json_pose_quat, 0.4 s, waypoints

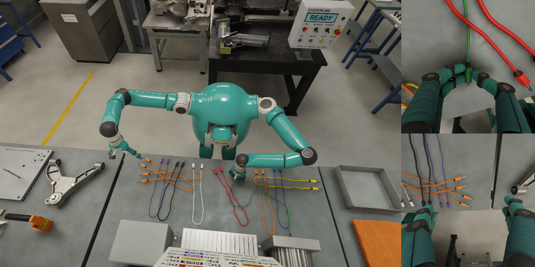R 344 -502 1083, -1 0 -100, 0 -100 0, 126, tips 0 -75 146, 12 74 147, -12 74 147. L 310 110 838, -2 0 -100, -46 -89 1, 8, tips 0 13 145, 12 -13 146, -12 -11 146. Base. Camera 824 -68 1972, -60 -5 -80, -8 100 0
{"right": {"position": [0.344, -0.502, 1.083], "rotation": [0.002, 1.000, 0.000, -0.005], "gripper": 0.126, "thumb": [0.000, -0.075, 0.146], "index": [0.012, 0.074, 0.147], "middle": [-0.012, 0.074, 0.147]}, "left": {"position": [0.310, 0.110, 0.838], "rotation": [0.002, 0.972, -0.235, -0.012], "gripper": 0.008, "thumb": [0.000, 0.013, 0.145], "index": [0.012, -0.013, 0.146], "middle": [-0.012, -0.011, 0.146]}, "base": [0.000, 0.000, 0.000]}

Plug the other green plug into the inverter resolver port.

{"right": {"position": [0.343, -0.502, 1.083]}, "left": {"position": [0.313, 0.110, 0.878], "rotation": [-0.003, 0.975, -0.220, -0.012], "gripper": 0.000, "thumb": [0.000, 0.000, 0.139], "index": [0.012, -0.003, 0.142], "middle": [-0.012, -0.001, 0.142]}}
